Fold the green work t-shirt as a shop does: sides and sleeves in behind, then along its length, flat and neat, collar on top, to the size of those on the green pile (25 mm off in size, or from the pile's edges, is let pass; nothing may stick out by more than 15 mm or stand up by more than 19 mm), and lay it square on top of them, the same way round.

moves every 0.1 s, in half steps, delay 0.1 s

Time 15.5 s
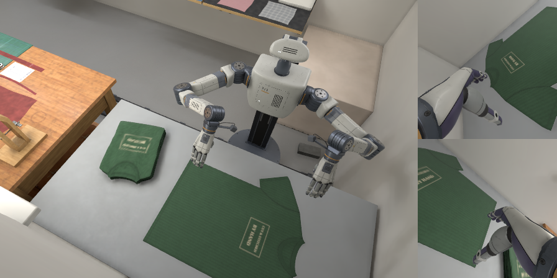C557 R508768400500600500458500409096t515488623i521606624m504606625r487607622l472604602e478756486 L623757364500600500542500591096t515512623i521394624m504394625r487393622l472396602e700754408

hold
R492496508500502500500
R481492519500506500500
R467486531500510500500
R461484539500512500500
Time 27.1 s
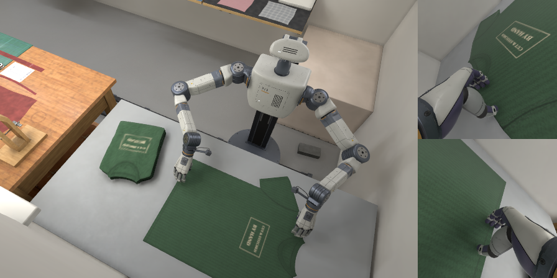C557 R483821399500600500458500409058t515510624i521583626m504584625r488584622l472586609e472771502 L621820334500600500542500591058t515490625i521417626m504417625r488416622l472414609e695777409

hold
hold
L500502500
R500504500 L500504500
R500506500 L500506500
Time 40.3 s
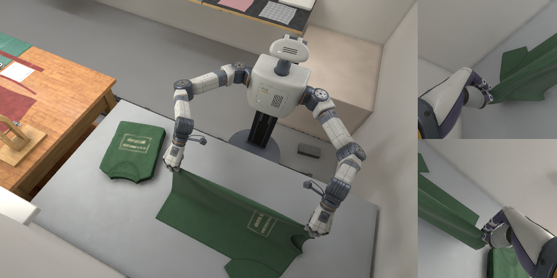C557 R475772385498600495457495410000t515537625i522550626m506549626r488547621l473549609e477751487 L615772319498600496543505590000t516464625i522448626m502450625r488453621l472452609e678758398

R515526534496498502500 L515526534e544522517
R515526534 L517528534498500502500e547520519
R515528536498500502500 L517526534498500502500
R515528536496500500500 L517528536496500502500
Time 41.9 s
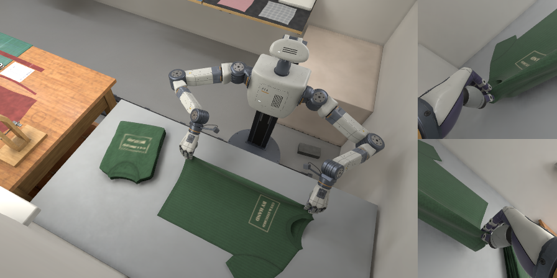C557 R489796414492598484458482411000t515537625i522550626m506550626r488547621l473549609e468763520 L629796349493599485542517589000t516463625i522448626m502450625r488453621l472452609e714767420

R517532538496498502500 L517532538496502502500
R517532538496500502500 L517532536496502502500
R517532536496500500500 L517532536496500502500
R515530536496500502500 L517530536496500502500
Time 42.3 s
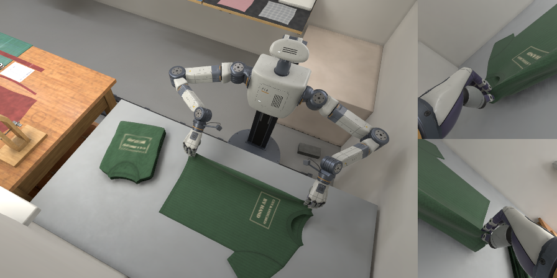C557 R493802422491598481459479411000t515537625i522550626m506550626r488547621l473549609e467765527 L633802357491598482542520588000t516463625i522448626m502450626r488453621l472452609e720765427

R515530536496500502500 L517530536496500502500
R515530536496500502500 L517530536496500502500
R515530534496500502500 L517530536496500502500
R515530534496500502500 L517528534496500502500
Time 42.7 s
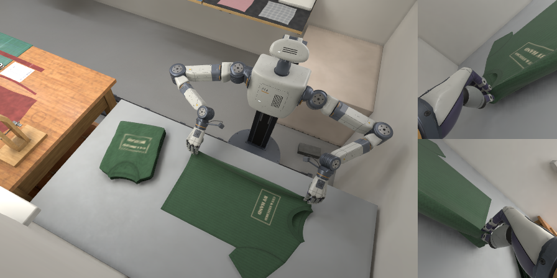C557 R496808429489597478459475412000t515537625i522550626m506550626r488547621l473549609e468766533 L636808364490597479542524588000t516463625i522448626m502450626r488453621l472452609e725761434

R515530534496500502500 L515528532496500502500
R515528532496500502500 L515528532496500502500
R515524530496500502500 L515524532496500502500
R515522532496500500500 L515522532496500502500
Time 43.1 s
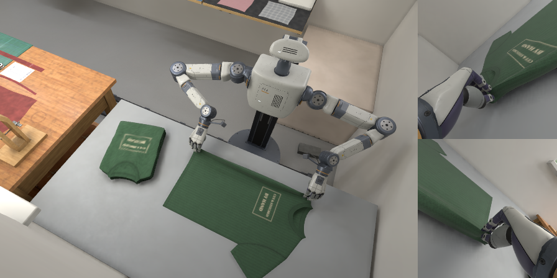C557 R499814435488596475459472413000t515537625i522550626m506550626r488547621l473549609e469767539 L639814370488596476542527587000t516463625i522448626m502450626r488453621l472452609e729757439

R515520532 L515520532
R513518532498500502500 L515518530498500502500
R513514530498500502500 L515514528
R513514530498500502500 L515514528498500500500
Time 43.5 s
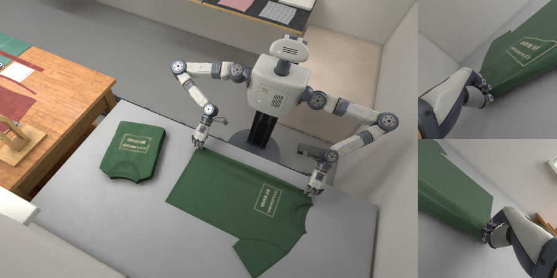C557 R502818442487595473460470414000t515537625i522550626m506550626r488547621l473549609e469767543 L642817376487596474541529586000t516463625i522448626m502450626r488453621l472452609e731753443

R511514526498500500500 L513512528498500500500
R511512524498500500500 L513512524
R506508514 L506508514498500500500
R502504506
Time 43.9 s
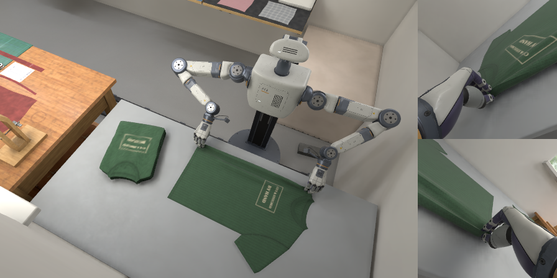C557 R504820446487595471460468414000t515537625i522550626m506550626r488547621l473549609e470766546 L644819381487595472541531586000t516463625i522448626m502450626r488453621l472452609e732750445

hold
hold
L502500500
hold
Rt505538480i496478489m499490494r500502501l499502500 Lt504459478i497524488m503510494r500498501l499498500
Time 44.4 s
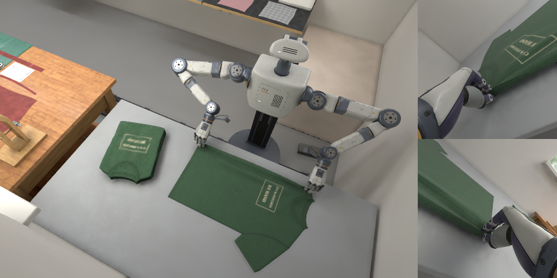C557 R504820446487595472460469414000t515537625i522550626m506550626r488547621l473549609e470766547 L644819381487595472541531586000t516463625i522448626m502450626r488453621l472452609e732750446

R500500500502500500500t502519492i498497498m499502497r499509501l497509501 L500500500502498500500t502479491i498508496m502499498r499491501l498491501
R500498502504500498500t500495499i499512500m499512500r499521502l498518501 L500498502504498500500t500504498i499490499m501487500r499479502l499481501
R500498502504500498500t500486500i499518500m500515500r500516500l500520500 L500498502504500498500t499513499i500484499m501482500r500484500l501479500
R500498502506500498500t501483501i500517499m499516500r501509499l501513499 L500498502506500498500t499516500i500483499m501484500l502486499
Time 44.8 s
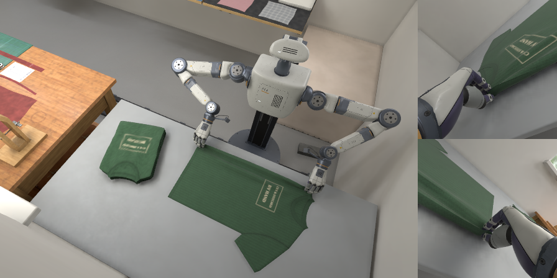C557 R504820446488596473459471414004t515538623i521557626m505557625r487561623l470561610e470766546 L644819381487596474541529587005t516463624i521443626m503442625r487440623l471439610e732749445

R502496502506498498500r501506499l502507499 L500498504506500498500i500489500m501491500r501493499l501493499
R502496500506498498500t500496500i500503500m500505500 L500498504506500498500t500504501i500497500m500498500
R502498502506500498500i500499500 L500500504506500498500r500496500l500499500
R502498502506500498500t500501500m500499500l500501500 L500500502504498498500t500499500
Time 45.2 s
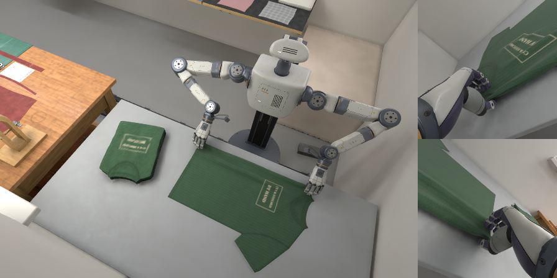C557 R504819447489597477460475412032t515523624i521571626m504570625r488569622l473571609e470766546 L644819382489597478541525588032t515477625i521430625m504430626r488431622l472428609e732749445

R502498502504500498500t500501500 L500498502504498498500i500501500
R500498502504500498500 L500498502504500498500
R500498502504500498500 L500498502504500498500
R500494502504500498500 L500496500504500498500
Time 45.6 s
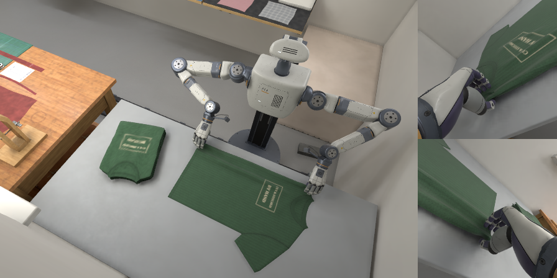C557 R505819447491598480459478411030t515524624i521569625m504569625r488570622l473572609e470765546 L644819383491598480541522589030t515476624i521431625m504430626r487430622l472428609e732750445

R500486500504500498500 L500488498504500498500
R498478498506500498500 L500478498506500498500
R498472496506500498500 L500472496506500498500
R498470496508500496500 L500468496506500498500
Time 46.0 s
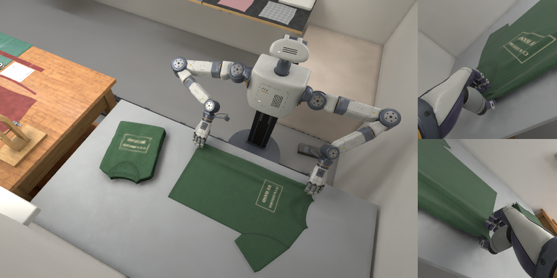C557 R505816448492598484459482411030t515524624i521569625m504569625r488570622l473572609e469764545 L645816383492598484541518589030t515476624i521431625m504430626r487430622l472428609e732749445

R498468496508500496500 L500466494508500498500
R498466496508500496500 L500466494508500496500
R496466496508500498500 L498468494508500496500
R496470496506500498500e498486490 L498472494506500496500
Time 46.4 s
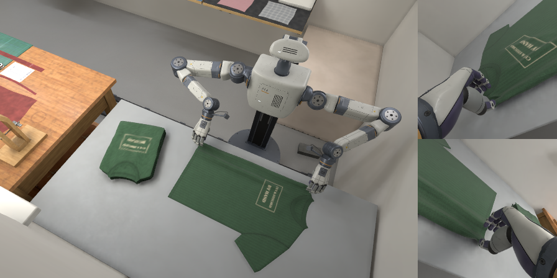C557 R504809447495599489458488410030t515524624i521569625m504569625r488570622l473572609e469763543 L645809382494599489542513590030t515476624i521431625m504430626r487430622l472428609e731749445

R498476498506500498500 L498476496506500498500
R500482498504500498500 L498482498
R500492500 L500490498
hold
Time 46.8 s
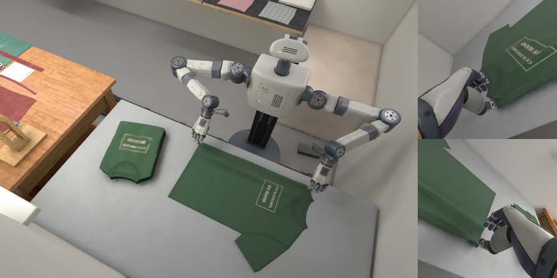C557 R504805447496600492458492410030t515524624i521569625m504569625r488570622l473572609e468761542 L644805381496600492542509590030t515476624i521431625m504430626r487430622l472428609e731750444

hold
hold
R489500474t500492500i500508500m500508500r500508500l500508500 L487500474t500508500i500492500m500492500r500492500l500492500
R476498447 L475500449502500498500
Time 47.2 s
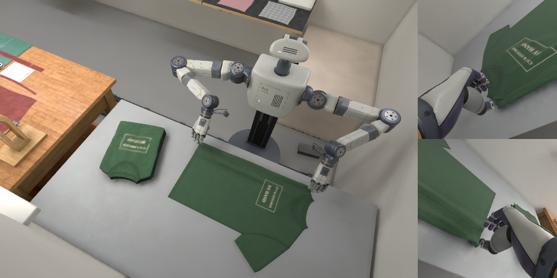C557 R503805445496600492458491410033t515523624i521571625m504571625r488571622l472573609e468761541 L644804379496600492542509591033t515477624i521429625m504429626r487429622l472426609e730752442

R468500425502500500500 L462500427
R464500419 L460502419e452564429
R464500417502500498500 L458500417502500500500
R462500415502502498500 L458500417
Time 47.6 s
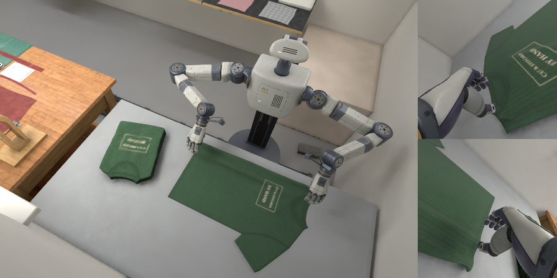C557 R496804429497600494458493409046t515516624i521577625m504577625r488577622l473580609e467764528 L636804364497600494542507591046t515484624i521423625m504422626r487422622l472420609e721765428

R462504413e504508430 L456504415502500498500
R462506415502500500500e506504434 L458508415502500498500
R466508419e508506440 L460508419502500498500
R468510425502500500500 L462510425
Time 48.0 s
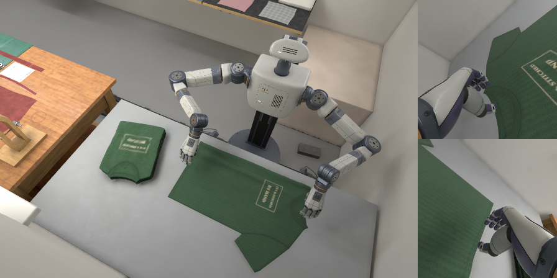C557 R488806412498600496458496409046t515516624i521577625m504577625r488578622l473580609e469766514 L627806347498600497542504591046t515484624i521423625m504422626r487422622l472420609e707774416

R470514431 L464512431500500498500
R472516439 L470518437
R476518447502500500500 L474518447502500500500
R479520455502500498500 L479520457502500500500
